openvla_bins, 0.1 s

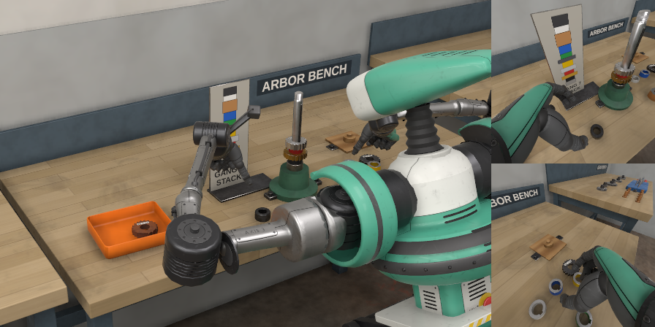R 309 -46 1960, -40 60 70, 66 -34 67, 33, tips 15 14 124, 15 79 125, 6 43 74, -10 40 66, -22 39 59. L -11 18 1721, 44 68 58, 37 45 -81, 68, tips 15 -5 124, 24 -88 125, 6 -89 125, -10 -40 66, -22 -39 60. Base. Camera 957, 2 -88 -47

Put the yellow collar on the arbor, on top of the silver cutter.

134 132 134 128 139 134 86 128 128 128 128 128 128 128 128 128 128 128 128 128 128 128 128 128 128 128 128 128 181 128 128 128 128 128 128 128 128 128 128 128 128 128 128 128 128 128 128
